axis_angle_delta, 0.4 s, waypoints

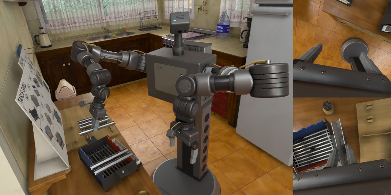R 511 -229 152, 34 -8 -94, -24 -97 0, 23. L 421 280 204, 5 -4 -100, -23 -97 3, 110. Base. Camera 954 646 785, -62 -64 -45, -68 73 -8

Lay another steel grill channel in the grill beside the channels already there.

right position: 5.8 12.8 0.3; rotation: -0.04 -0.20 0.98 4.6; gripper: 0.0
left position: 0.0 -0.1 0.0
base: 0.0 0.0 0.0
